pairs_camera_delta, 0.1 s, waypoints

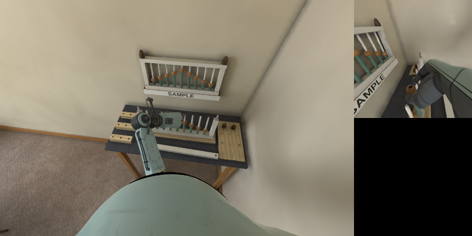R -1 -20 852, 15 -15 98, 98 16 -13, 12, tips 20 35 149, 20 78 150, 9 53 81, -14 49 72. Base. Head -9 53. Camera 1687, 0 -61 -79

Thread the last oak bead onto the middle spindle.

position x=+0 y=+27 z=+36 grip=-12 thumb thumb_x=+1 thumb_y=+4 thumb_z=-1 index index_x=+1 index_y=-5 index_z=-1 middle middle_x=+0 middle_y=+0 middle_z=+0 ring ring_x=+0 ring_y=+0 ring_z=+0 | base forward=+0 left=+0 turn_left=+0.0 | head pan=+0.1 tilt=+0.0
